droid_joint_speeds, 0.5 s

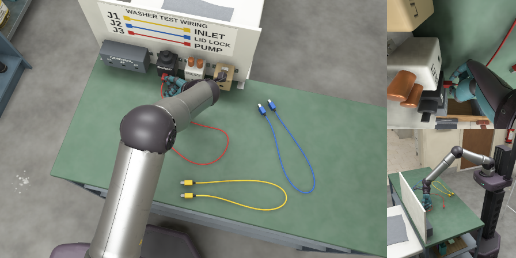R joints 4 66 -9 71 69 53 76, 715 63 59, 57 80 -19, -27 -4 -96, 2, tips 7 40 120, 14 69 126, 7 45 62, -10 43 56, -22 42 51. Torso joints 808. Base. Camera 216 -147 987, 34 8 -94, 23 -97 0

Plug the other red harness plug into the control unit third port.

[-0.06, -0.59, -0.12, 0.63, -0.12, -0.12, -0.40, 0.91, 0.012, -0.021, 0.008, 0.001, -0.002, -0.002, -0.001, -0.002, 0.014, 0.001, -0.003, 0.015, 0.000, -0.003, 0.010, -0.002, -0.001, 0.000, 0.001]
